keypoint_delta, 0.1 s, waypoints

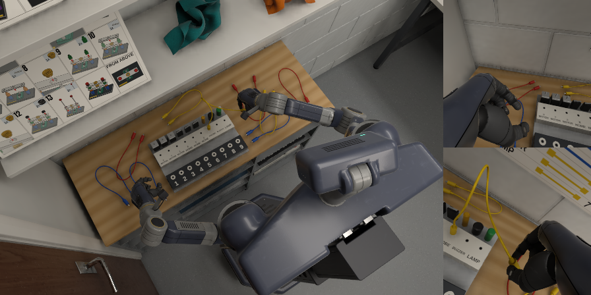R 93 1297 600, -11 99 -8, -53 1 85, 3, tips 15 35 123, 16 60 125, 7 45 63, -10 43 56, -22 42 51. L -229 1232 289, 28 78 56, 87 4 -48, 12, tips 15 -28 124, 15 -66 125, 6 -44 74, -10 -41 66, -21 -39 59. Base. Camera 1444, 1 95 32, 100 -1 0

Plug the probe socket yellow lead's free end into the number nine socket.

R514507485462486464462486453t501506499i501494498m500500501r500500499l501500500 L499500500505501497497501502t500500500i500500500m500501499l499500499 B500500500
